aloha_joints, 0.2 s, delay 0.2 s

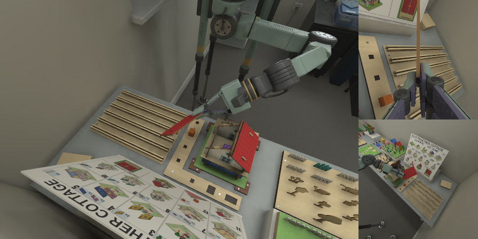R joints -94 87 77 119 54 53 -9, 685 67 166, 47 -71 -52, -36 -70 62, 3. Torso joints 611. Base. Camera 1004 153 621, -50 -24 -83, -43 90 -1
[-1.632, 1.514, 1.341, 2.081, 0.938, 0.933, -0.150, 0.03, 0.611, 0.000, 0.000, 0.000]

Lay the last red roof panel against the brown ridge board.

[-1.811, 1.547, 1.327, 2.094, 0.881, 0.909, -0.340, 0.00, 0.611, 0.000, 0.000, 0.000]
